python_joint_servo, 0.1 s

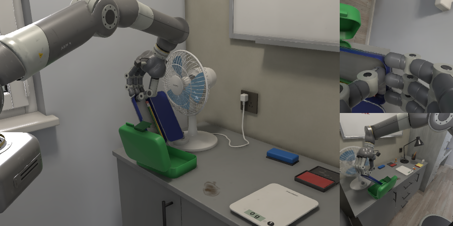R joints 27 67 4 41 1 98 -119, 784 -170 269, 14 56 -82, 51 67 55, 0, tips 0 -27 175, 30 -7 165, 0 -7 165, -30 -7 164. Torso joints 850. Camera -571 -473 634, 94 12 -31, 12 -99 -4
arm.servo_j([0.468, 1.161, 0.070, 0.713, 0.023, 1.708, -2.073])
arm.gripper.move(0.000)
arm.move_thumb(0.000, -0.027, 0.175)
arm.move_index(0.030, -0.007, 0.165)
arm.move_middle(0.000, -0.007, 0.165)
arm.move_ring(-0.030, -0.007, 0.164)
torso.move(0.850)

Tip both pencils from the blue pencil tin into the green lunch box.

arm.servo_j([0.505, 1.128, 0.129, 0.784, 0.150, 1.603, -2.041])
arm.move_thumb(0.000, -0.007, 0.167)
arm.move_index(0.030, -0.013, 0.162)
arm.move_middle(0.000, -0.014, 0.160)
arm.move_ring(-0.030, -0.014, 0.160)
